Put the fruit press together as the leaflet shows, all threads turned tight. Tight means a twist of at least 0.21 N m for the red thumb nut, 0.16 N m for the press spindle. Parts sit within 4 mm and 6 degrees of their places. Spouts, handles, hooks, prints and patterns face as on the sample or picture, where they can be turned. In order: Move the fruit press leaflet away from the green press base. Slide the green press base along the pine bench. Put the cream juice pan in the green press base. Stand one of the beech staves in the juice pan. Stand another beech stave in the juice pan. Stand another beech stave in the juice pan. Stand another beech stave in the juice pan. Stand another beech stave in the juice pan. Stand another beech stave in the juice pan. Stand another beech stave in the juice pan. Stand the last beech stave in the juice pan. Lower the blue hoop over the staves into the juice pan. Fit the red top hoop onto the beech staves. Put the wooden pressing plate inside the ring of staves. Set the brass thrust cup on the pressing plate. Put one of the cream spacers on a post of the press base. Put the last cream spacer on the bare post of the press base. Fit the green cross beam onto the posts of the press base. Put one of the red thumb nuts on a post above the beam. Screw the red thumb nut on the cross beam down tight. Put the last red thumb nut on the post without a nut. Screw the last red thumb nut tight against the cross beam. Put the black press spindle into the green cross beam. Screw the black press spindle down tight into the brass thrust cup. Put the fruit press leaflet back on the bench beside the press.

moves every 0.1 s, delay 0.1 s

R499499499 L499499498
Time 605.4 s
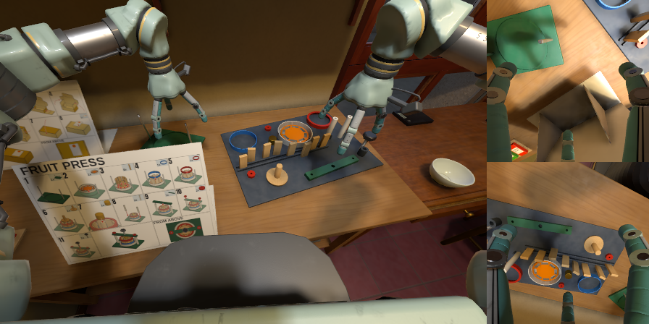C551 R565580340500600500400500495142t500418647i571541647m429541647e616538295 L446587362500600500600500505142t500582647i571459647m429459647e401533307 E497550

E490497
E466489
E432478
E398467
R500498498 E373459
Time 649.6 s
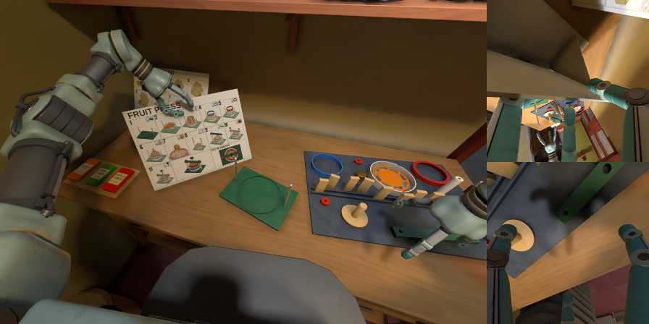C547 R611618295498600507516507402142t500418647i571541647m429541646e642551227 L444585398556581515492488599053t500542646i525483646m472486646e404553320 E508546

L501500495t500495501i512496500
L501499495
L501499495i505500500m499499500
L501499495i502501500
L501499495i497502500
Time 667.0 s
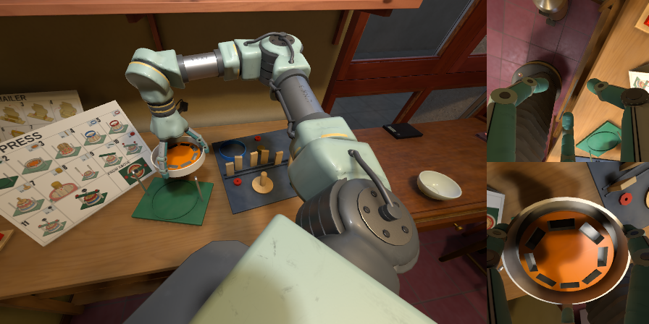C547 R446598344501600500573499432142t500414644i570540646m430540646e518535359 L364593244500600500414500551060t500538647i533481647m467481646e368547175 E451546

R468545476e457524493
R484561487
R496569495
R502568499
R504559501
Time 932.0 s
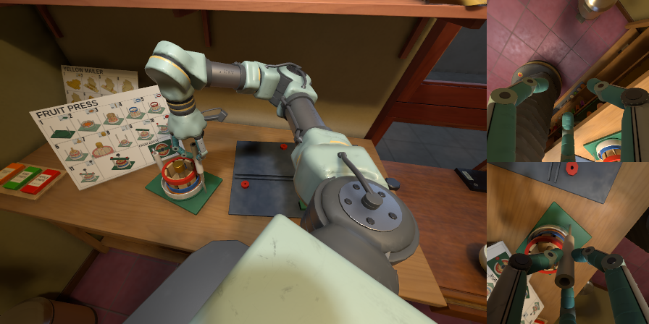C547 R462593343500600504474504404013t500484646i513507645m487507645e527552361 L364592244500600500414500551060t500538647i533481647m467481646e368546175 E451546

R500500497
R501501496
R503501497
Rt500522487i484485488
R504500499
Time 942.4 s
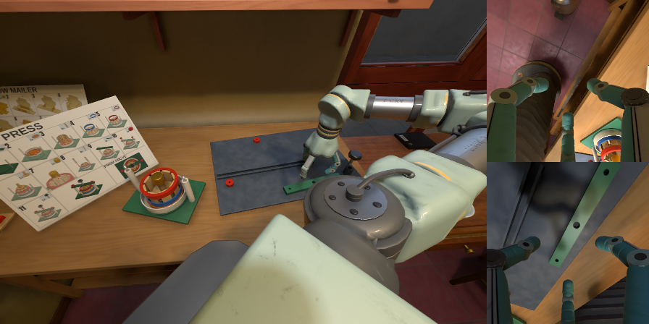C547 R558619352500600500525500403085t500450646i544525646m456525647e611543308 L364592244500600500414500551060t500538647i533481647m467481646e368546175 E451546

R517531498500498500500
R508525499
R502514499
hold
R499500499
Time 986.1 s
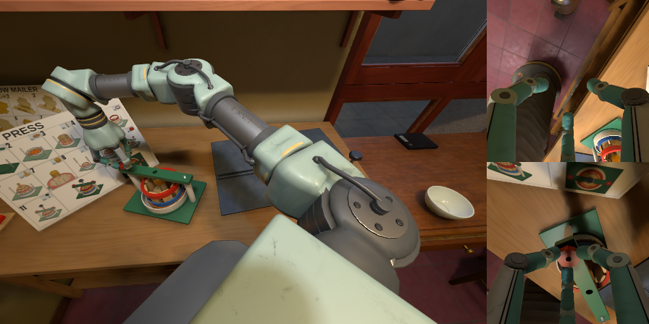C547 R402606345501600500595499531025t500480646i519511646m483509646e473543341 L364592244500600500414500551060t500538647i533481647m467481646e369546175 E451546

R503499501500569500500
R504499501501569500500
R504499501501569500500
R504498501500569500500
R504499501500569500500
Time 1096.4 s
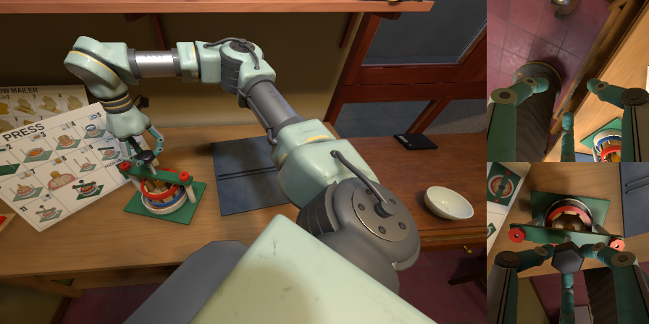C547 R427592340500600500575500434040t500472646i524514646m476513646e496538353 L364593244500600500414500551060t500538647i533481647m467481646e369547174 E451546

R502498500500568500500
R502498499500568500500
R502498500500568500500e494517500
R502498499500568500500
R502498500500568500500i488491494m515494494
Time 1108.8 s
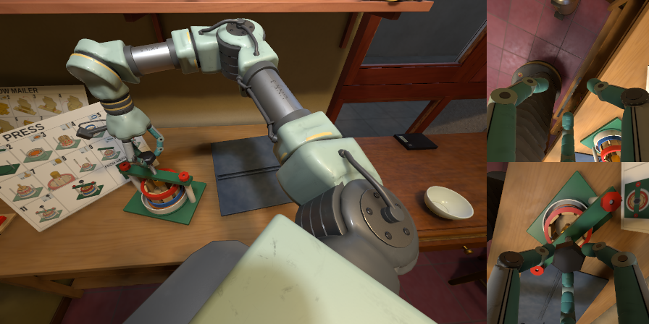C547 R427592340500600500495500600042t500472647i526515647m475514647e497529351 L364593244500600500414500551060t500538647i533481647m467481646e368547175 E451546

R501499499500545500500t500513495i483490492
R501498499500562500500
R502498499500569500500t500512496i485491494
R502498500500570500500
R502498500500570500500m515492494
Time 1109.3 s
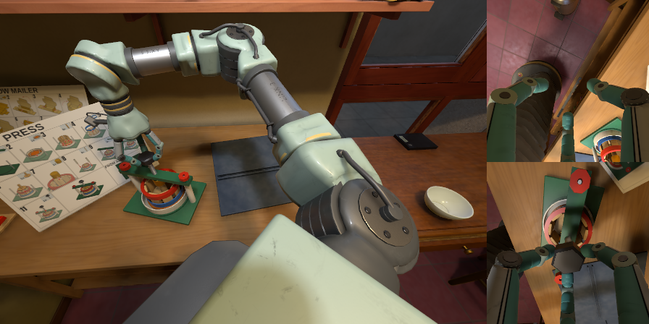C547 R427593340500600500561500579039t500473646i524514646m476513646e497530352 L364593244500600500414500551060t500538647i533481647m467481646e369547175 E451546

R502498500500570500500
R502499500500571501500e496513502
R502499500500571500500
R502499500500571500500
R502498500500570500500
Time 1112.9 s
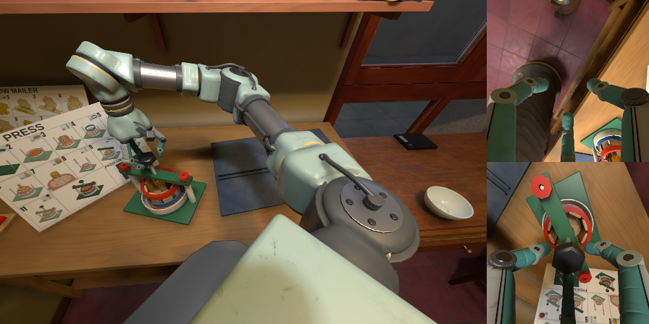C547 R427593340500600500414500449055t500465646i531518647m470518646e494551354 L364593244500600500414500551060t500538647i533481647m467481646e368547175 E451546

R502499499500431500500m499500500
R502498499500431500500
R502498500500431500500
R501498500500432500500
R501499500501432500500
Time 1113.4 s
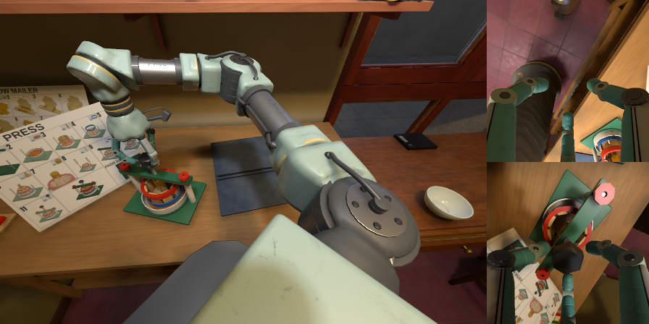C547 R427593340500600500497500400056t500464646i532518647m469518646e495544354 L364593244500600500414500551060t500538647i533481647m467481646e368547175 E451546

R501499500501431500500
R501499500500431500500
R502499499500431500500
R502498499500431500500
R502499499500431501500
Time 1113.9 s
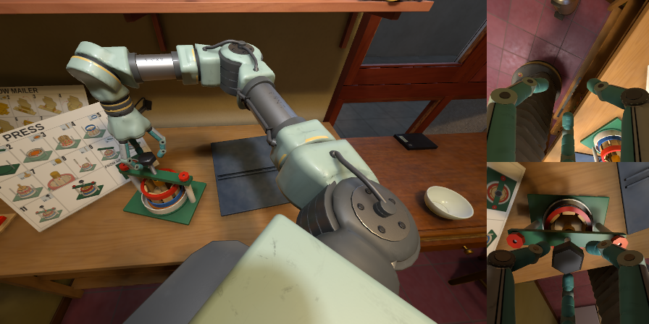C547 R427593340500600500583500444057t500464646i532518647m469518646e496538353 L364593244500600500414500551060t500538647i533481647m467481646e368547175 E451546

R501498500500431500500
R501499500500431500500
R501498500500431500500
R501499500500431500500
R502499499500431500500
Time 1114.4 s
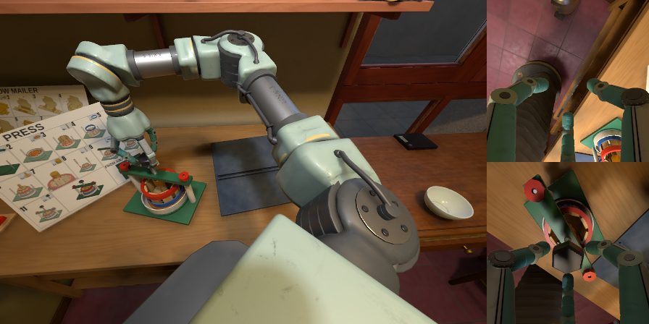C547 R427593340500600500592500540057t500464646i532518647m468518647e496534353 L364593244500600500414500551060t500538647i533481647m467481646e368547175 E451546

R501499499500431500500e498496498
R502499499500431500500
R501498500500435500500
R501498500500453500500
hold
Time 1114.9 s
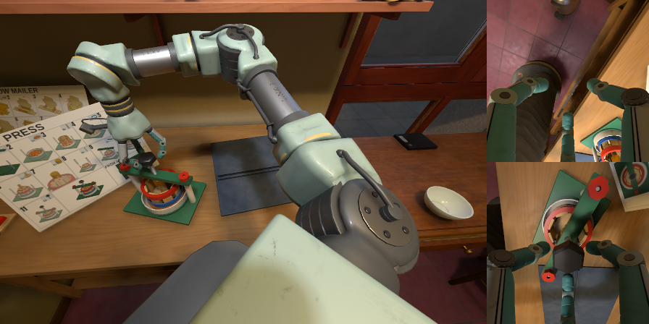C547 R427593340500600500517500598057t500464646i532518647m468518647e497531352 L364593244500600500414500551060t500538647i533481647m467481646e368547175 E451546

hold
hold
hold
R502500500t500503500i496498500m503498500
Rt500511500i489494500m510494500
Rm510494500
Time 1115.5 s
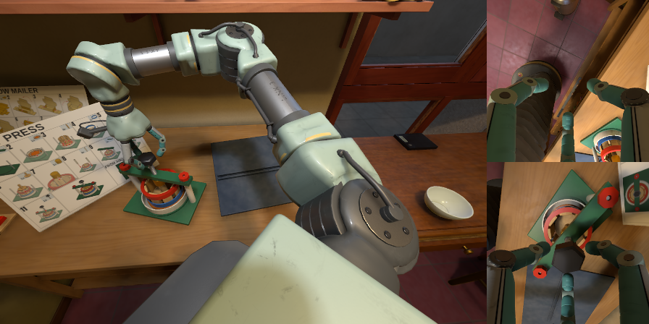C547 R427593340500600500504500600053t500466646i530517647m470518647e496530352 L364593244500600500414500551060t500538647i533481647m467481646e368547175 E451546

R502499499500504500500t500501500i498499499m502499499
R502499499500522500500t500503499i494496497m505497498
R502500499500544500500t500508497i487493494m511494495
R502499500500560501500t500511496i484491493m514491494
R502499500500566501500t500511496i484491493m514491494
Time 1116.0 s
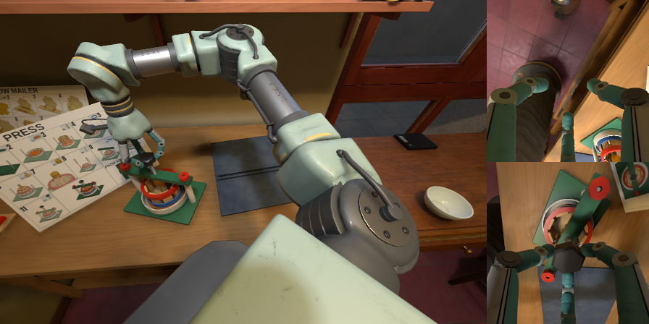C547 R427594340500600500533500594040t500472646i525514646m476514646e497531352 L364593244500600500414500551060t500538647i533481647m467481646e369547175 E451546

R502499499500567500500m514492494
R502499499500568500500
R502499499500568500500
R502498500500568500500
R502498500500568500500e498514502
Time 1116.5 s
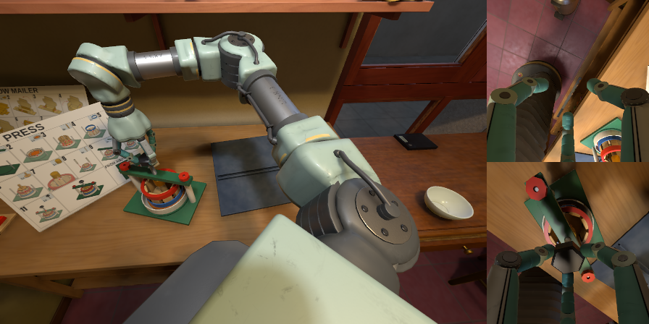C547 R427594340500600500597500525039t500472646i525513646m477513646e497534353 L364593244500600500414500551060t500538647i533481647m467481646e369547174 E451546

R502498500500568500500
R502499500500568500500
R502499500500568500500
R502499500500568500500
R502498500500568500500
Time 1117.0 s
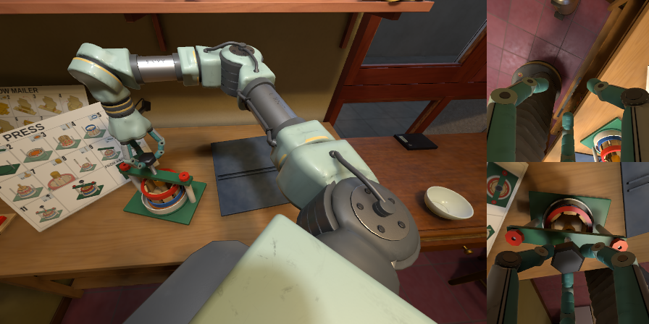C547 R427594340500600500574500433039t500472646i524514646m476513646e496539354 L364593244500600500414500551060t500538647i533481647m467481646e369547175 E451546

R502498500500568500500
R502499500500568500500
R503498500500568500500i486491494m515494494
R503498500500568500500
R503498500500568500500
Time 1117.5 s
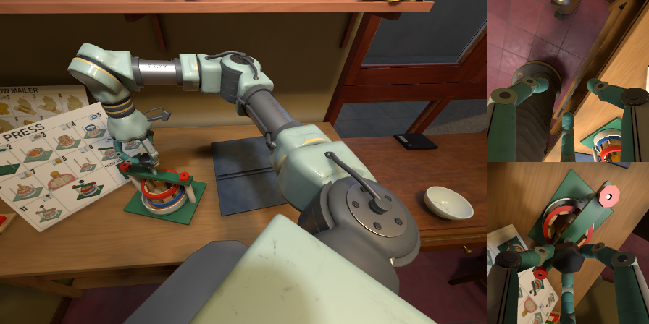C547 R427594340500600500484500401039t500472646i524514646m476513646e496544354 L364593244500600500414500551060t500538647i533481647m467481646e369547175 E451546

R503499500500568500500
R503499499500568500500e495518499
R503498499500568501500
R503498499500568500500
R502498499500568500500
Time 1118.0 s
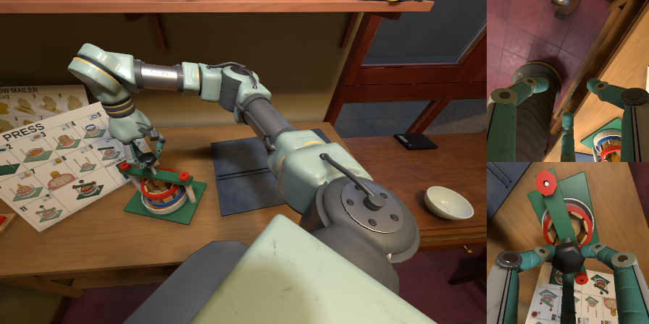C547 R427594340500600501409500459039t500473646i524514646m476514646e495550354 L364593244500600500414500551060t500538647i533481647m467481646e369547174 E451546

R502499499499568500500
R502499499500564501500
R502498499500546500500
hold
R502498499500508500500
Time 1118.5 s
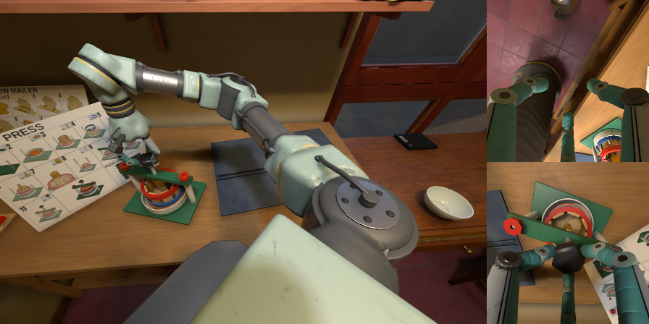C547 R427594340500600500410500543039t500473646i524514646m477515646e493556354 L364593244500600500414500551060t500538647i533481647m467481646e369547174 E451546

hold
hold
hold
Rt500507497i489492495m511494495
R502498500500496500500t500502499i496497499m504498499
R502498500500477500500t500499500i501500500m499500500
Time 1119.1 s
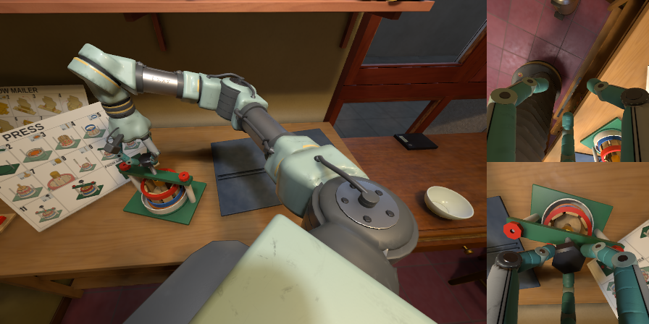C547 R427594340500600501412500547039t500473646i525514646m477515646e493556353 L364593244500600500414500551060t500538647i533481647m467481646e369547174 E451546

R502498500500455500500t500498500i502501500m498501500
R502498499500438500500t500497500i503501500m497502500
R501499499500432500500t500495500i503502500m497503500
R501499499500432500500t500494500i505503500m495503500
R501499500500432500500t500495501
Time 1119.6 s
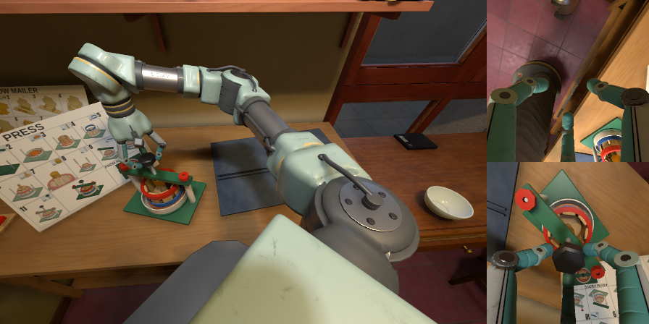C547 R427594340500600500402500478048t500468646i528516647m472517646e494552354 L364593244500600500414500551060t500538647i533481647m467481646e368547175 E451546

R501499500500431500500m497501501e499487499
R501499500500431500500t500498501
R501498499500431500500m499500500
R502498500500431500500
R502498500501431500500
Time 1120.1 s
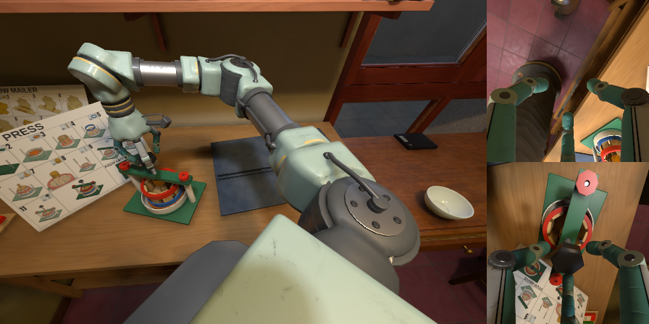C547 R427594340500600500466500406056t500464647i531518647m469518647e495546354 L364593244500600500414500551060t500538647i533481647m467481646e368547175 E451546

R502499500501431500500
R501499499500431500500
R501499499500431500500
R501499499500431500500
R501498500500431501500
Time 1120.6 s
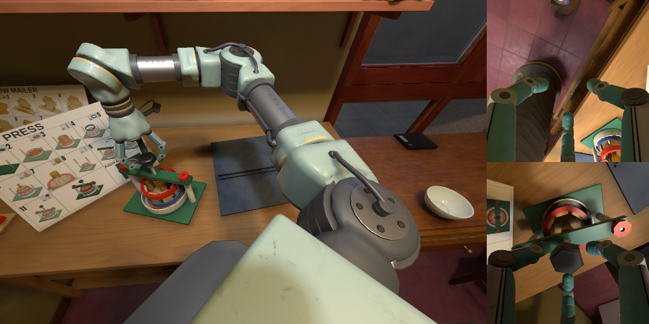C547 R427594340500600500561500421056t500464647i532518647m469518646e496540354 L364593244500600500414500551060t500538647i533481647m467481646e368547175 E451546

R502499500500431500500
R502498500500431500500
R502499500500431500500
R501498499500431500500e497495498
R501499499500431500500
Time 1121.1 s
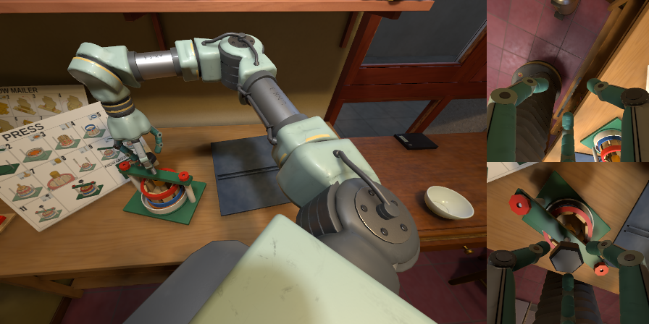C547 R427594340500600500600500510056t500464647i532518647m469518646e497535353 L364593244500600500414500551060t500538647i533481647m467481646e368547175 E451546

R501499499500431500500
R501499500500431500500
R501499500500431501500
R502498500500431500500
R502499499500435500500
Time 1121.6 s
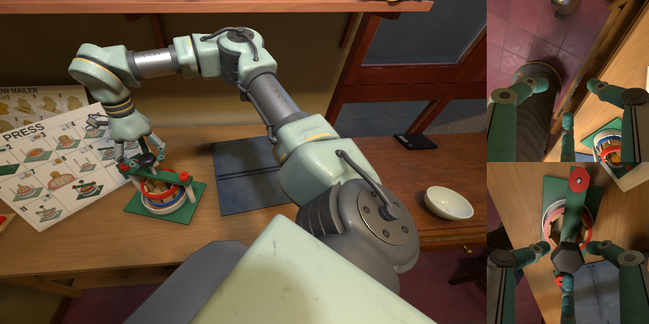C547 R427594340500600500545500589056t500464647i532518647m469518646e497532352 L364593244500600500414500551060t500538647i533481647m467481646e368547175 E451546

R502498500500454500500
R501499500500475500500
hold
hold
hold
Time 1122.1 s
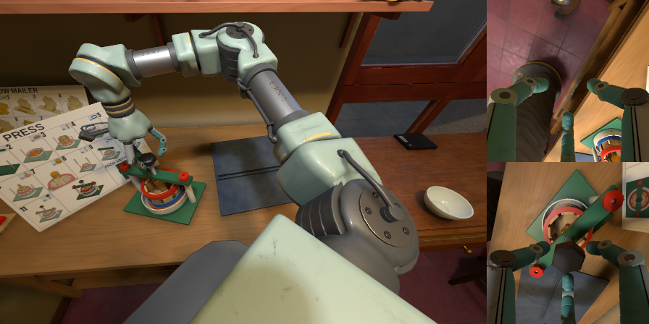C547 R427594340500600500495500600056t500464647i532518647m469518646e497530352 L364593244500600500414500551060t500538647i533481647m467481646e368547175 E451546

R501499499t500505500i497498500m503498500
Rt500513500i490494500m510494500
Ri490494500
R501499499500504501500t500506500i494497500m505497500
R502499499500523501500t500503499i498499499m501499500
R502499500500545500500t500507497i492495497m507495497
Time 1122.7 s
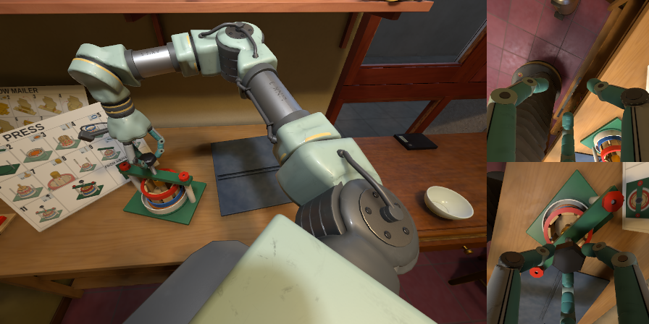C547 R427594340500600500496500600042t500472648i526515647m475515647e496530352 L364593244500600500414500551060t500538647i533481647m467481646e368547175 E451546

R502500500500562500500t500512495i486491494m514492494
R501499500500569500500t500515494i482489492m517490492
R502499500500570500500
R502499500500571500500
R502499500500571500500m515491493
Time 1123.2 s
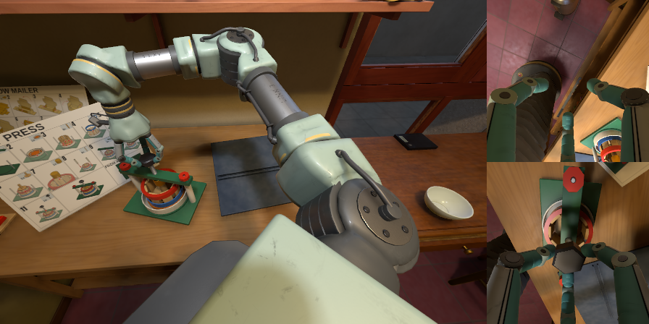C547 R427594340500600500569500572039t500474647i525515647m476514646e497532352 L364593244500600500414500551060t500538647i533481647m467481646e369547175 E451546

R502499500500571500500
R502498500500570501500e497514502
R503499500500570501500
R503499500500570500500
R503499500499570500500
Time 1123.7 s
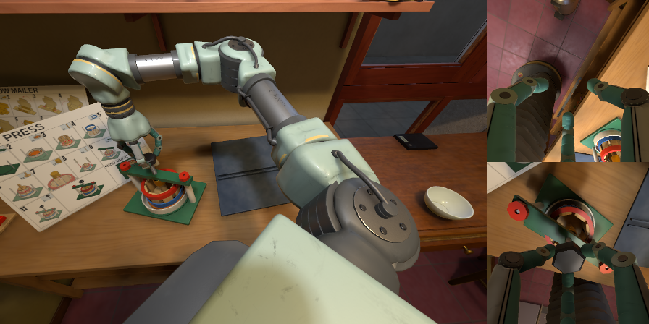C547 R427595340500600501598500478039t500473647i525515647m476514646e497537353 L364593244500600500414500551060t500538647i533481647m467481646e369547175 E451546

R503498499499570500500
R503498499500571500500
R503498499500571500500
R503498499500571500500
R502498499499570500500i485489493m517493493
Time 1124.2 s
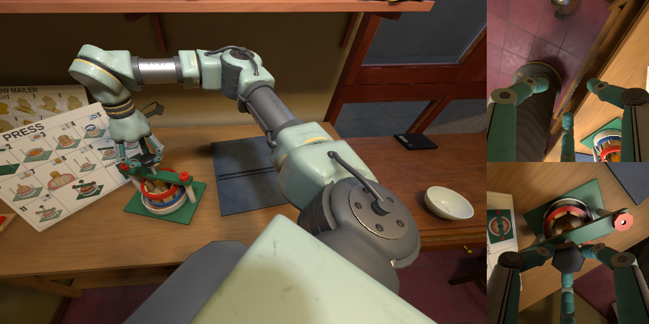C547 R427595340500600501532501405039t500473647i524515646m475513646e496542354 L364593244500600500414500551060t500538647i533481647m467481646e369547174 E451546

R502498499499570500500
R502498499499570500500e493517499
R502498499500570500500
R502498499500570500500
R502498499500570500500
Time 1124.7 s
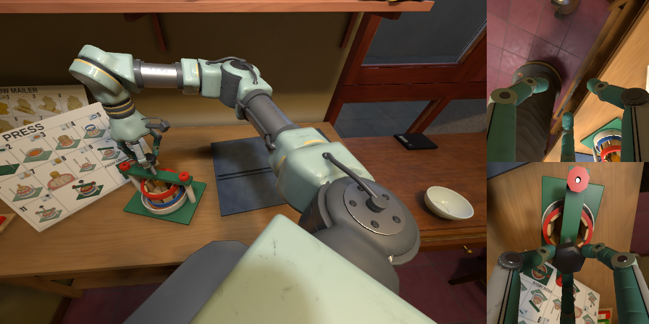C547 R427595340500600500436500423039t500473647i524515646m476514646e495548354 L364593244500600500414500551060t500538647i533481647m467481646e369547174 E451546

R502498499500570500500
R502498499500569501500i485488492
R502498499500563501500
R502498499500556501500e494517497
R501498499500547500500e491522495
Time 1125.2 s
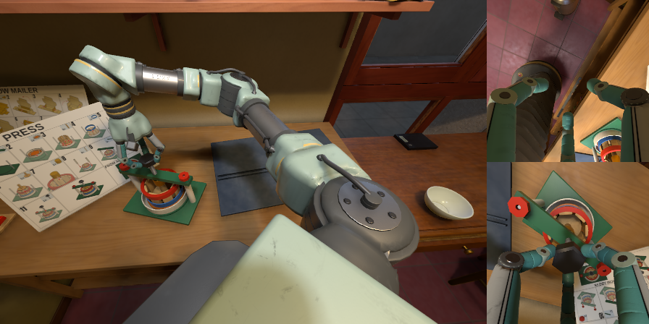C547 R427595340500600500401500513039t500474647i525515647m476514646e494554354 L364593244500600500414500551060t500538647i533481647m467481646e369547174 E451546

R501498499500532500500
hold
hold
hold
hold
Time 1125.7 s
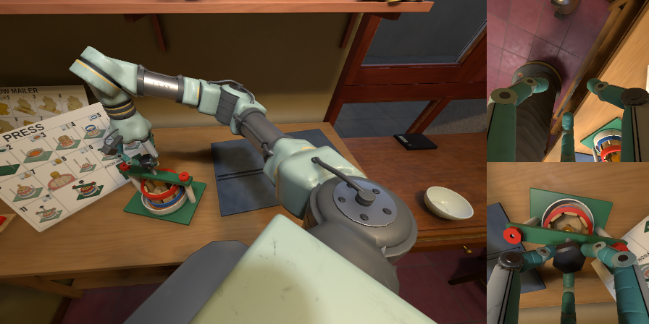C547 R427595340500600500416500554039t500474647i525514646m477515646e492560353 L364593244500600500414500551060t500538647i533481647m467481646e369548174 E451546

hold
Ri483489492m515490493
R501497499
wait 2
Rt500510496i488492495m511493495
R501497499500497500500t500503499i496498499m503498499
R501497499500478500500t500499500i501500500m499500500
R501497499500456500500t500498500i502501500m498501500
R502497499500439500500t500497500i503501500m498502500
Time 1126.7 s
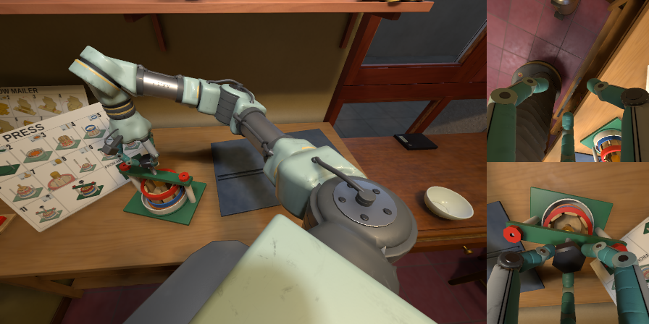C547 R427595340500600500413500549041t500473647i525515647m475515646e492560353 L364593244500600500414500551060t500538647i533481647m467481646e369548174 E451546

R502499499500433500500t500495500i504503500m497503500
R502499500500432500500t500492500i505503500m494504500
R501499500500431500500m494503500
R501499500500431500500m495502500
R501499499500431500500m499500500
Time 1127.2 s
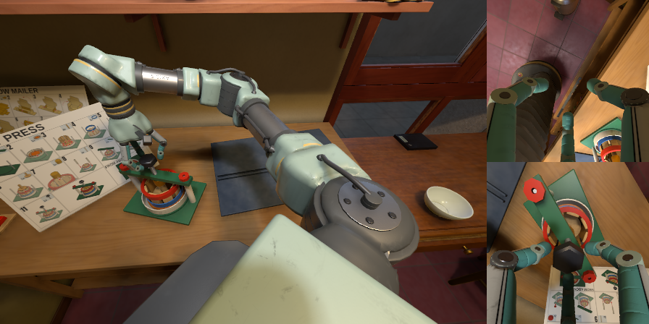C547 R427595340500600500409500459055t500465647i531518647m469519646e494553354 L364593244500600500414500551060t500538647i533481647m467481646e368548175 E451546

R502499499500431500500
R502498499500431500500
R502498500500432500500
R501499500500432500500
R501499500500432500500
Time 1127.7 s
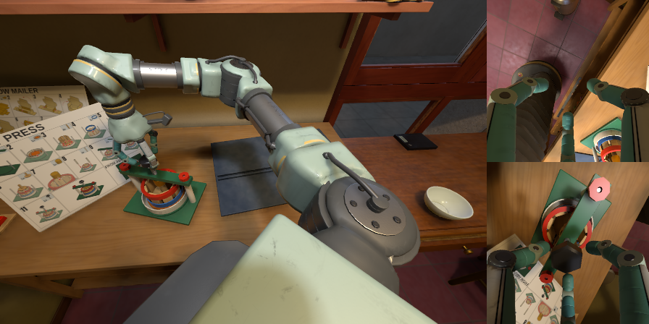C547 R427595340500600500487500401057t500463647i532518647m468519646e495546354 L364593244500600500414500551060t500538647i533481647m467481646e368548175 E451546

R501499500500431500500
R502499499500431500500
R502499499500431500500
R502499499500431500500
R501498500500431501500
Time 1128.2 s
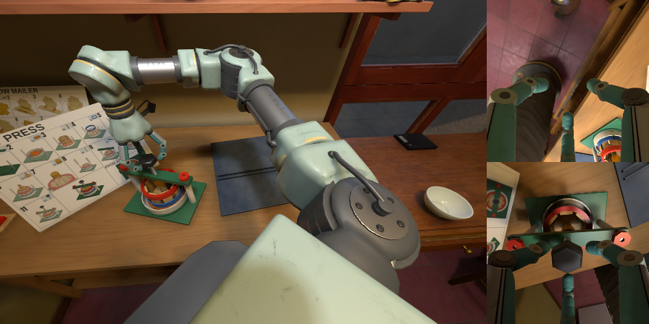C547 R427595340500600500576500435057t500463647i532518647m468519646e496540354 L364593244500600500414500551060t500538647i533481647m467481646e368548175 E451546

R501498500500431501500
R501498500500431501500
R502499500500431500500
R501499499500431500500
R501499500501431500500
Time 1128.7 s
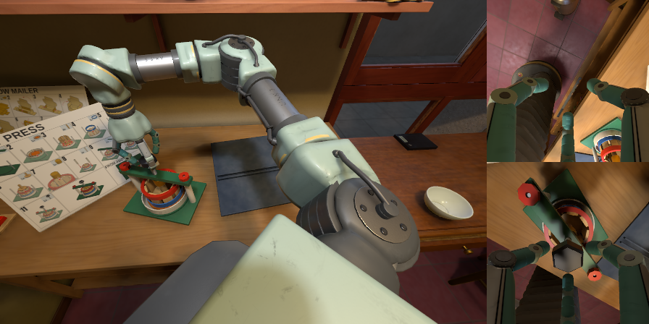C547 R427595340500600500595500530057t500463647i532518647m468519646e497535353 L364593244500600500414500551060t500538647i533481647m467481646e368548175 E451546

R501499499501431500500e498497498
R501498500500431500500
R502499499500435500500
R502498500500453500500
hold
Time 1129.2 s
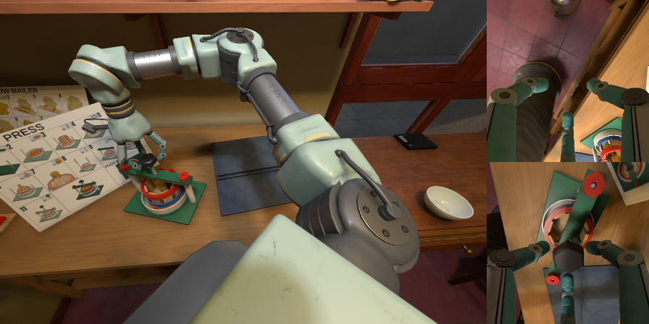C547 R427595340500600500527500596057t500463647i532518647m468519646e496532352 L364593244500600500414500551060t500538647i533481647m467481646e368547175 E451546

hold
R501499500
hold
R501499499500500500500
R501499499
Rt500509500i492496500m507496500
R501500500t500513500i489494500m510494500
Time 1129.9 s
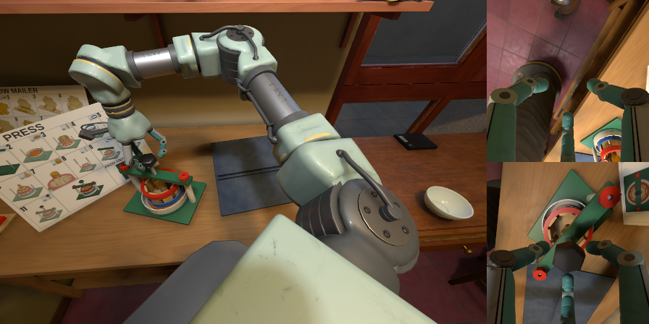C547 R427595340500600500505500600057t500463647i532518647m468519646e497531352 L364593244500600500414500551060t500538647i533481647m467481646e368547175 E451546

Ri490494500m510494500
Rt500502499i497498499m503498499
R502500500500512500500t500506497i491495496m507495497
R502501500500533500500t500511494i485491492m514492493
R502500500500553500500t500508497i489494495m510494496
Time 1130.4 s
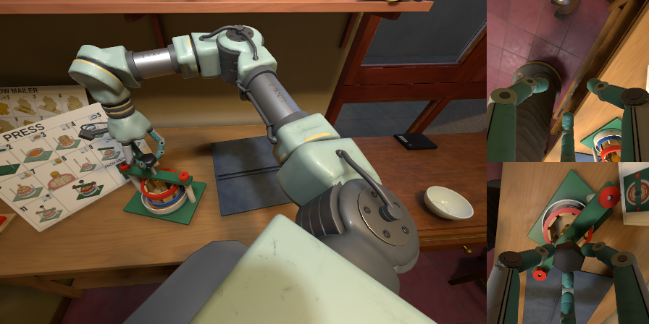C547 R426595340500600500507500600041t500472647i525514647m475515647e496531352 L364593244500600500414500551060t500538647i533481647m467481646e368547175 E451546

R502499499500564500500t500509497i487494495m510493496
R502499500500498500500t500510496i485494494m511491495
R501499500i483496494m510490495
Rt500511496i480499494m506487496
Ri484495494m509491495
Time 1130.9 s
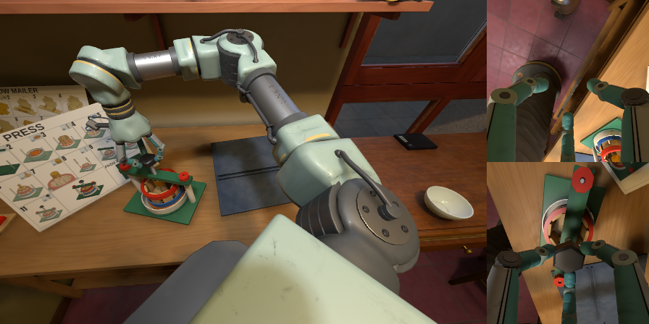C547 R427595340500600500543500590040t500472646i526513646m477515646e496533352 L364593244500600500414500551060t500538647i533481647m467481646e368547175 E451546

Ri487492494m512494495
Rt500511496i487490494m515494494
R503498499500504500500t500520491i477484487m526489487
R502498499500510500500t500527486i469479479m534484479
R502499499500515500500i468479478
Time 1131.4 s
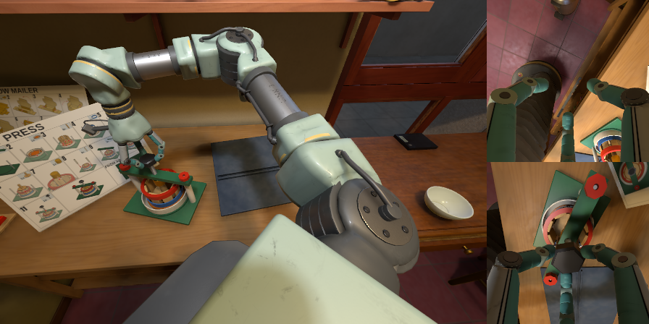C547 R427595340500600500532500595038t500473646i523515646m475512645e496532352 L364593244500600500414500551060t500538647i533481647m467481646e369547175 E451546

R502498499500518501500i467480478
R502498500500518501500m531481480
R501498500500518500500i464483478m529480481
R501499500500496500500i462485478m527479481
Ri460487478m524477482
